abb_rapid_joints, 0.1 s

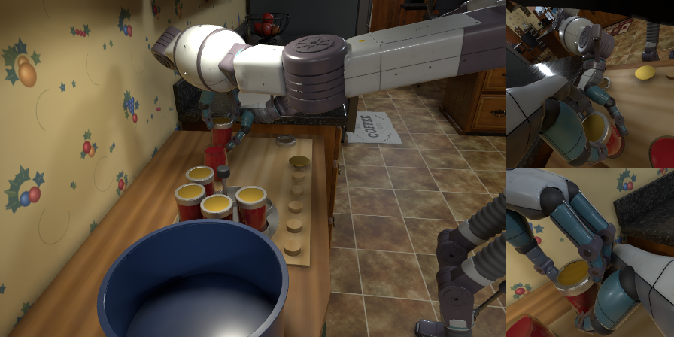R joints 81 20 -82 92 5 -56 137, 816 187 66, 36 71 -60, 89 -45 0, 58, tips 23 18 154, 29 96 154, 5 96 153. L joints 99 31 -77 56 115 -92 -94, 821 187 139, 2 -2 -100, 48 88 -1, 57, tips 29 -17 153, 33 -98 155, 7 -93 154. Torso joints 496. Base. Camera 312 1083 551, 36 -79 -50, -92 -40 -4
T_ROB_R: MoveAbsJ [80.8,19.6,-82.5,92.3,5.5,-55.8,137.0], vmax, fine, tool0;
T_ROB_R: g_MoveTo 58.0;
T_ROB_R: Set_thumb [23.3,17.7,153.5];
T_ROB_R: Set_index [28.8,96.4,154.3];
T_ROB_R: Set_middle [5.0,95.7,153.4];
T_ROB_L: MoveAbsJ [99.5,31.2,-77.2,56.4,115.5,-92.0,-94.2], vmax, fine, tool0;
T_ROB_L: g_MoveTo 57.5;
T_ROB_L: Set_thumb [28.9,-17.4,153.2];
T_ROB_L: Set_index [33.0,-97.5,155.0];
T_ROB_L: Set_middle [7.5,-93.0,154.2];
Set_torso [495.7];
Set_base [0.0,0.0,0.0];

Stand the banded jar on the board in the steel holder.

T_ROB_R: MoveAbsJ [81.1,19.9,-82.6,92.1,6.7,-54.0,136.1], vmax, fine, tool0;
T_ROB_R: g_MoveTo 44.6;
T_ROB_R: Set_thumb [22.9,22.7,152.5];
T_ROB_R: Set_index [28.8,94.4,154.3];
T_ROB_R: Set_middle [5.5,94.7,153.4];
T_ROB_L: MoveAbsJ [99.5,30.5,-77.3,55.4,115.8,-93.6,-96.2], vmax, fine, tool0;
T_ROB_L: g_MoveTo 42.6;
T_ROB_L: Set_thumb [18.1,-48.4,146.8];
T_ROB_L: Set_index [32.7,-81.4,152.7];
T_ROB_L: Set_middle [8.4,-82.8,151.4];
